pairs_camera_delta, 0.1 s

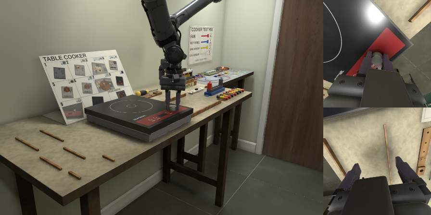R 43 -116 1295, -2 95 30, -79 -20 58, 94. L 45 -4 1056, -1 96 29, 99 5 -12, 29. Base. Camera 1195, 2 -95 -30

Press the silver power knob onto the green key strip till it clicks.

R: position x=+0 y=+1 z=+0 | L: rotation rx=+0.0 ry=+0.0 rz=+0.0 grip=+15 | base forward=+0 left=+0 turn_left=+0.0
